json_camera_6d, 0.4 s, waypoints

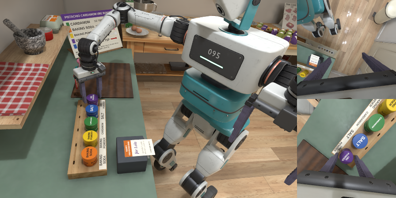R -273 -8 931, -11 78 62, -74 35 -57, 67. L 262 133 453, -11 78 62, 64 53 -55, 128. Base. Camera 684, 11 -78 -62
{"right": {"position": [-0.273, -0.008, 0.931], "rotation": [0.660, 0.521, -0.542, -0.744, 0.348, -0.571], "gripper": 0.067}, "left": {"position": [0.262, 0.133, 0.453], "rotation": [0.759, -0.332, 0.559, 0.641, 0.531, -0.555], "gripper": 0.128}, "base": [0.000, 0.000, 0.000]}

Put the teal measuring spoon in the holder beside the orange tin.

{"right": {"position": [-0.272, -0.014, 0.926], "rotation": [0.660, 0.521, -0.542, -0.744, 0.347, -0.572], "gripper": 0.067}, "left": {"position": [0.262, 0.133, 0.453], "rotation": [0.759, -0.332, 0.559, 0.641, 0.531, -0.554], "gripper": 0.128}, "base": [0.000, 0.000, 0.000]}
